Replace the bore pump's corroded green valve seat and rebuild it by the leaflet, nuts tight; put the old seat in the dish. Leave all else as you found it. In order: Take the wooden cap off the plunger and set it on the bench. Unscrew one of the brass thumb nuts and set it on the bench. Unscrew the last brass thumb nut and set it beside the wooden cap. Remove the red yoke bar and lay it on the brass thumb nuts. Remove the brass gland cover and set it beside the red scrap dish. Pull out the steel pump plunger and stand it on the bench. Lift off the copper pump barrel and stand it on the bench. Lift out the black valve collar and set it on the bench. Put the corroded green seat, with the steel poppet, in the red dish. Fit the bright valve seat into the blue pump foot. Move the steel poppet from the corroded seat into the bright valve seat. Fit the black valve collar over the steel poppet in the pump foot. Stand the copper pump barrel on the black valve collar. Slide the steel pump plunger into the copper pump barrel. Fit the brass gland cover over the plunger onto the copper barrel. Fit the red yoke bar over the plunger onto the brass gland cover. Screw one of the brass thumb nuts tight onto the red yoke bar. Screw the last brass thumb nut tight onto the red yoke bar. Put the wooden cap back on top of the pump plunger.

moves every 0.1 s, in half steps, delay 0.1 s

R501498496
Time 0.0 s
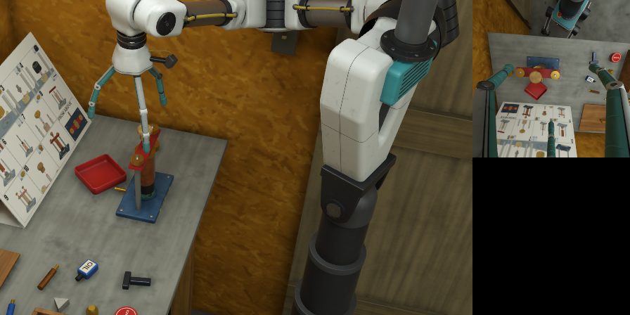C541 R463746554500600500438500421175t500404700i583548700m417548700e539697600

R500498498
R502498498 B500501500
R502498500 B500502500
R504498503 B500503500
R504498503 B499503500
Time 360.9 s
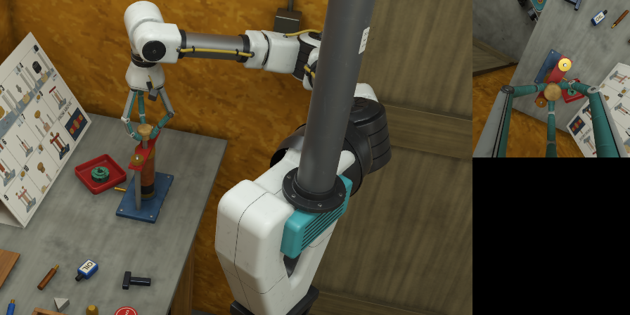C541 R468763565500600500402500522016t500487698i514510698m489507698e559705564

R501510496t501531487
R501512496
R501514496
R501516496
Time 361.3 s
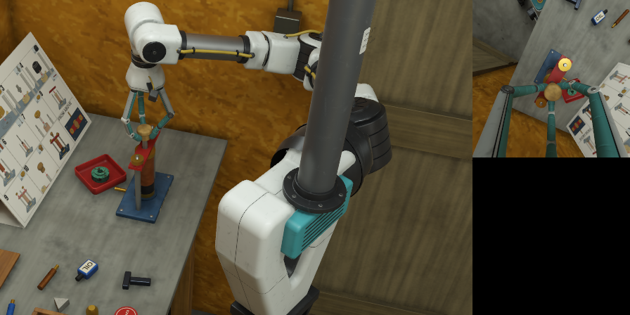C541 R468764565499600500402499522016t500487698i514510698m489507698e559705564

hold
Rt501531487i457470473m541481478
Rt501531487
Rt501531487i458469473m540483479
hold
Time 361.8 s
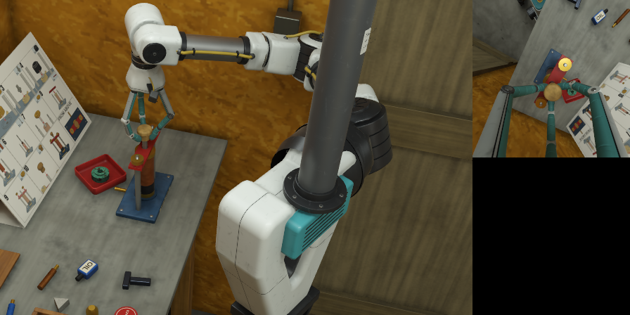C541 R468764565499600500402499522016t500487698i515511698m490506698e559705564

hold
R503506496t501516495i477483490m521491492
R503500496t500499500i500500501m500500501
R501498496m499500500
Rt500499500i501500500m499501500
Rt500499500i501500499m499501499
Rt500498500i502501499m499501500
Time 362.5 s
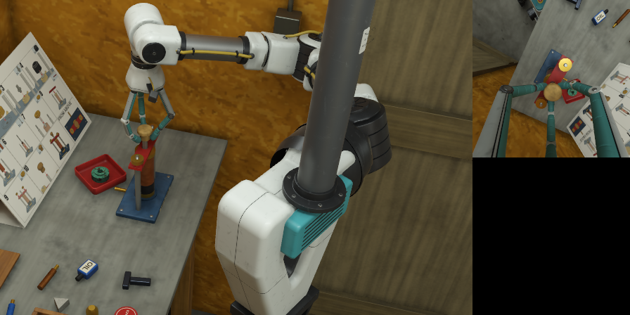C541 R468765565500600500402500522021t500484698i517513699m487507698e559705564

R501496496t500490500i508503500m490506500
R501494496t500484501i513506501m485509501
R501484496t500481501i516507501m483510501
R501470496t500482501i516508501m484509501
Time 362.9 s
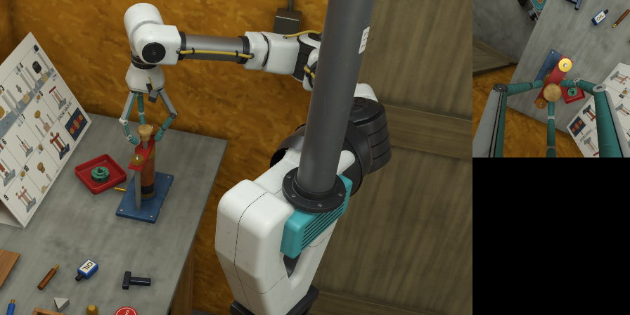C541 R468764565500600500402500522053t500467699i530518699m473516699e559705564

R501446496t500483500i516508500m484509500
R503422494t500487500m488507500
R506394487t500493500i505502500e504434513
R514378474e512406516
